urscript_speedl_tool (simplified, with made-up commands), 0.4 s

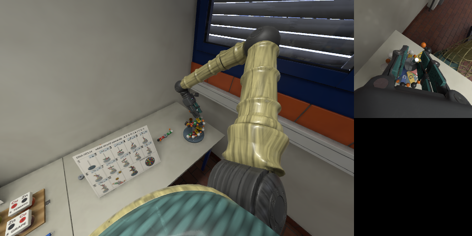R 153 582 681, 55 77 -32, -51 0 -86, 33. Base. Head -42 43. Camera 841, 0 68 73, 100 0 0

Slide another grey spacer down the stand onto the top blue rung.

speedl(in_tool([-0.017, 0.000, 0.021, 0.00, 0.00, 0.00]), a=5)
rq_move(255)
set_base([0.000, 0.000, 0.000])
set_head([0.00, 0.00])
